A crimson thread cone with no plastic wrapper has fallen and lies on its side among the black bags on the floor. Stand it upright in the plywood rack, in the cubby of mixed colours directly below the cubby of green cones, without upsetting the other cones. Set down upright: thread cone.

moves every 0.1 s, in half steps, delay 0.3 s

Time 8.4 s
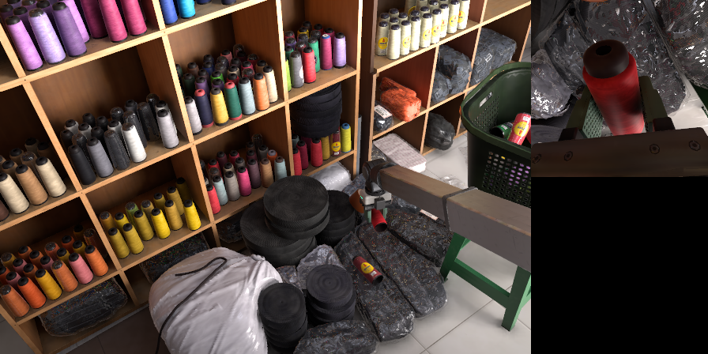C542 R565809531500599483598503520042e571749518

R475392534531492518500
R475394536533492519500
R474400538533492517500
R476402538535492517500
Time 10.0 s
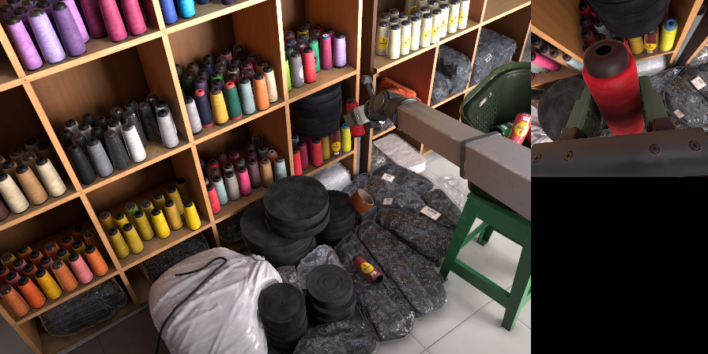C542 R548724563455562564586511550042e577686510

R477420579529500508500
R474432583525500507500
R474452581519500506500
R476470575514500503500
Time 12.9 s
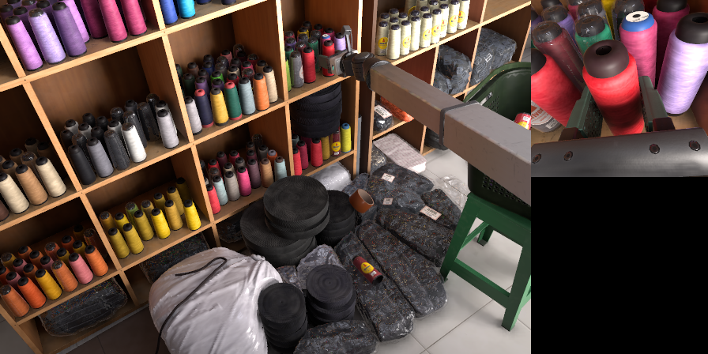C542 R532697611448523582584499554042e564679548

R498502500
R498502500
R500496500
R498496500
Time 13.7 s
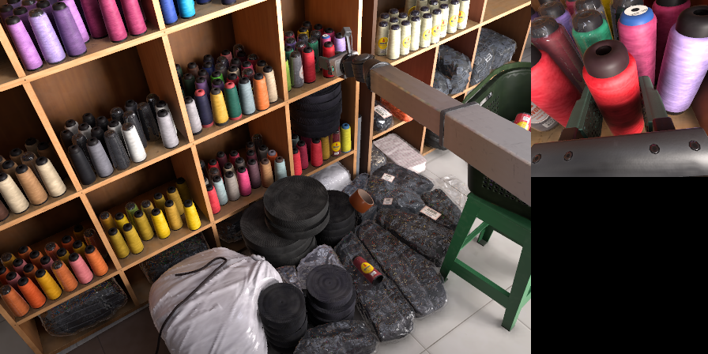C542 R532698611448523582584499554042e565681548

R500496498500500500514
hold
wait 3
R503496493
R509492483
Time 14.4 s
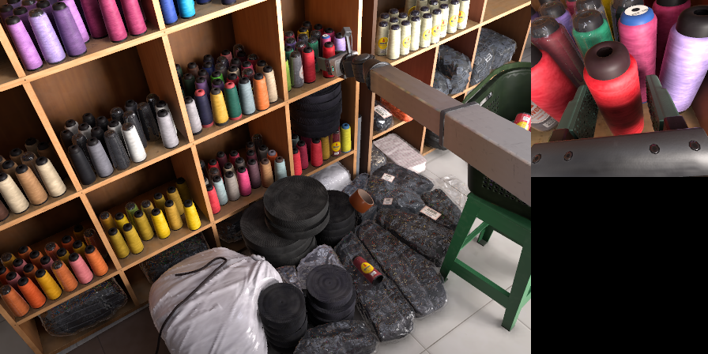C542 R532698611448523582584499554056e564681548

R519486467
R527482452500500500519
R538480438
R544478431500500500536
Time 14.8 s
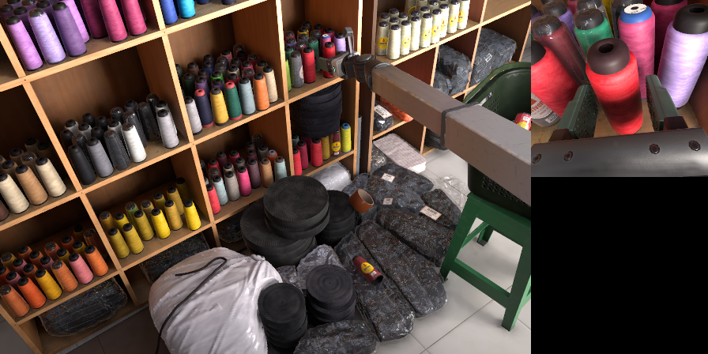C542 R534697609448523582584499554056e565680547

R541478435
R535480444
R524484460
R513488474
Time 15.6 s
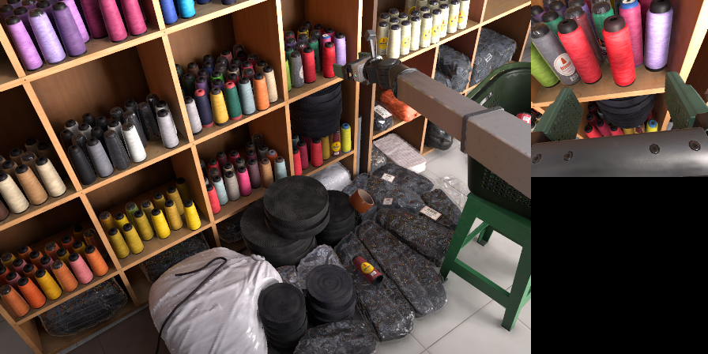C542 R547691588448523582584499554094e578674525

hold
hold
hold
hold
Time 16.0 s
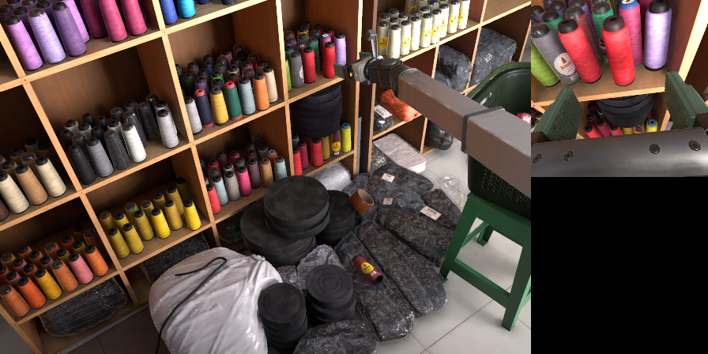C542 R547691588448523582584499554094e579674525

hold
hold
hold
hold
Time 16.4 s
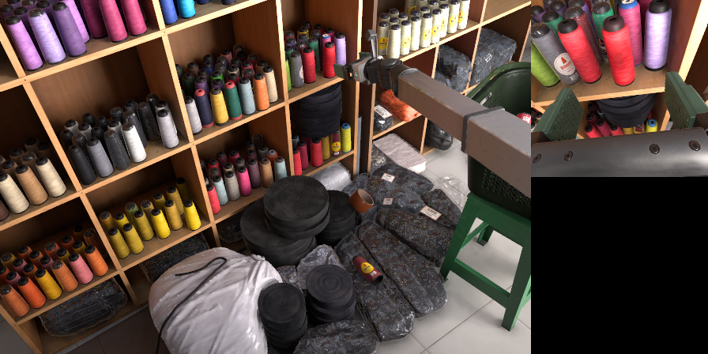C542 R547691588448523582584499554094e579674525

done
